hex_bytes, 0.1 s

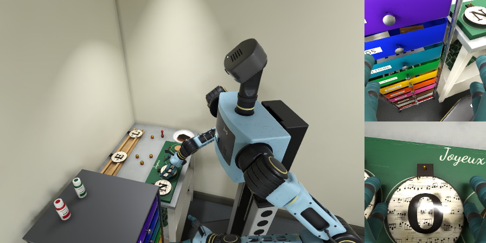R -89 890 815, -62 78 3, 9 4 100, 101, tips 19 -58 131, 19 59 131, -19 56 132, -19 -56 132. L 7 826 416, -71 52 48, 57 1 82, 112, tips 19 66 131, 19 -66 131, -19 -66 131, -19 66 131. Base. Camera 939, 0 57 82, 100 0 0

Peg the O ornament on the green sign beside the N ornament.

80080080081F80281718A8008008008008008008008008008007EE7F0800800800800800800000800800800800800800800800800800800800800800800
